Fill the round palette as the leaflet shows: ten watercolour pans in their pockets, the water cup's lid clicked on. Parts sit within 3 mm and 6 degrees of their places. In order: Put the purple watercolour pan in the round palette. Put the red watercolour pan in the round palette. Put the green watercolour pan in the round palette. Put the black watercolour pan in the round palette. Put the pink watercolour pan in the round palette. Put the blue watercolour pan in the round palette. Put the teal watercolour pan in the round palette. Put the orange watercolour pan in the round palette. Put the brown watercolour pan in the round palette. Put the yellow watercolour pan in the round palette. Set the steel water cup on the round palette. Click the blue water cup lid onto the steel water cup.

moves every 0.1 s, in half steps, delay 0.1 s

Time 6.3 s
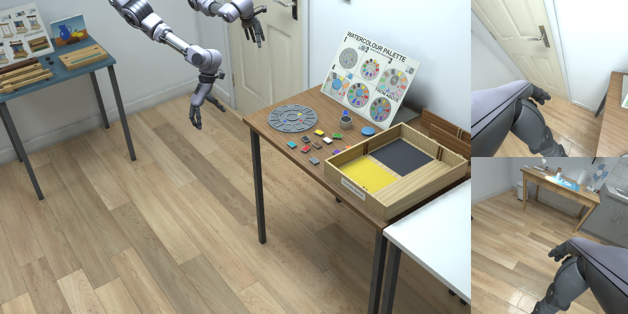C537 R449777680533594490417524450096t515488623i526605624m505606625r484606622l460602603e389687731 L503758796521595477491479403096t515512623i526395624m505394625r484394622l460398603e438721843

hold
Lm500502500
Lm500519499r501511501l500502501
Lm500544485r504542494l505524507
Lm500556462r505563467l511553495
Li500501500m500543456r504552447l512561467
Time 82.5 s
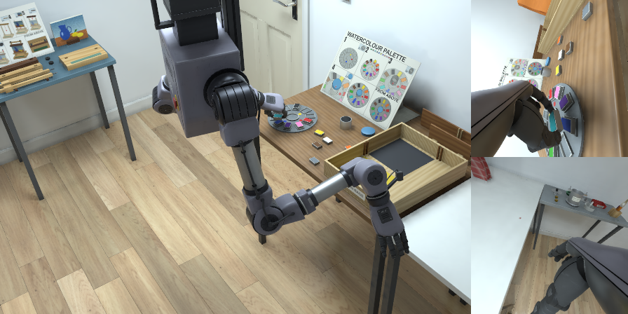C537 R587791528518594529525524406096t515488623i526605624m505606625r484606622l460602603e494763529 L515809727515583554401511510019t514479624i522433626m505456565r488458558l472460552e411751679

L491518547500472500500
L494516532500482500500
L495514516503490501500t502493499i500507499
L497510510t502495499i500505499m500500501r500500501l500501501
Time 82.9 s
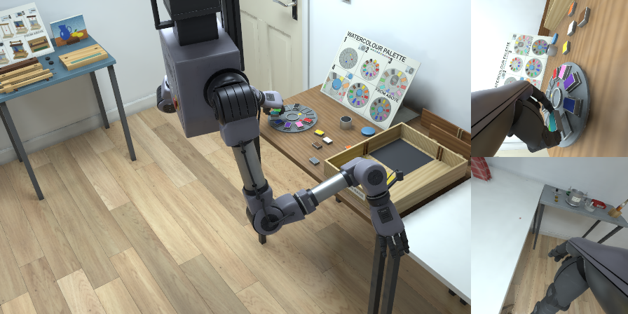C537 R587791528518594529525524406096t515488623i526605624m505606625r484606622l460602603e494763529 L512812736505583556401511493019t514479624i522433626m505456565r488458558l472460552e414752680

Lm500500502
L499502503500500500500t501495499r500501502l500501502
Lm500500502
hold
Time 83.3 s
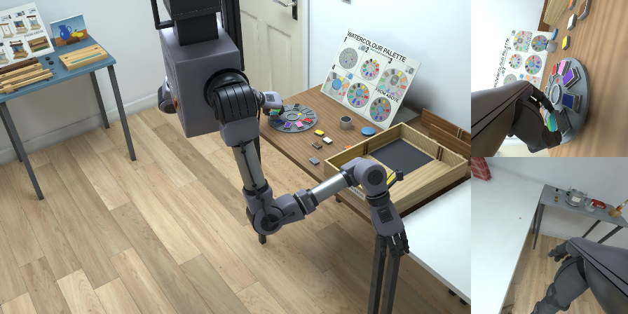C537 R587791528518594529525524406096t515488623i526605624m505606625r484606622l460602603e494763529 L512813737504582556401511492020t515479624i522433626m505456567r488459559l473461554e414752680

hold
L502502499
L502506499
L504510499500498500500
L502512499
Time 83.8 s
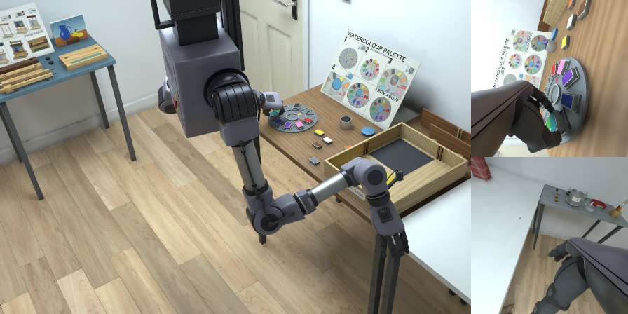C537 R587791528518594529525524406096t515488623i526605624m505606625r484606622l460602603e494763529 L512813737504582556401511492020t515479624i522433626m505456568r488459560l473461554e414753680

L502512499
L500510500
hold
hold
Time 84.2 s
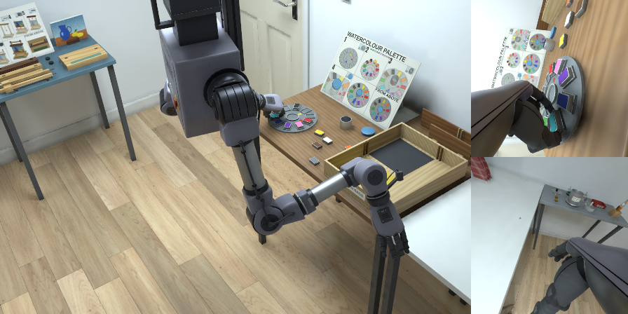C537 R587791528518594529525524406096t515488623i526605624m505606625r484606622l460602603e494763529 L513816737504582557401511491020t515479624i522433626m505456568r488459560l473461554e416754679

hold
Lt500497500i500503500
L500502500t500499500i500501500
Lt500501500i500499500
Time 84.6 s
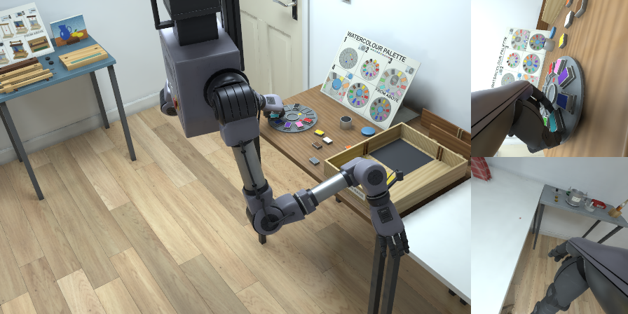C537 R587791528518594529525524406096t515488623i526605624m505606625r484606622l460602603e494763529 L513816737504582557401511491020t514480624i522432626m505456568r488459560l473461554e416754679

hold
Lt500501500i500499500
Lt500501500i500499500
Lt501505500i501495500
